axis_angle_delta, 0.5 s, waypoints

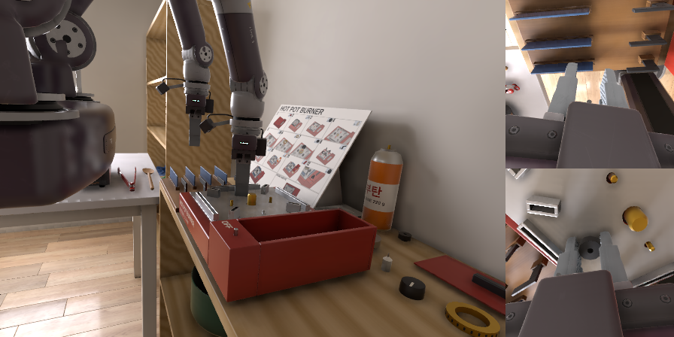R 405 83 76, 0 0 -100, -42 -91 0, 25. L 349 301 151, -1 0 -100, -26 -97 0, 30. Base. Camera 158 -492 262, 41 88 -22, 91 -41 7

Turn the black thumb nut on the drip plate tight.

right position: -0.1 0.0 0.1; rotation: 0.00 0.00 -1.00 62.5; gripper: 2.0
left position: 0.0 0.0 0.1
base: 0.0 0.0 0.0
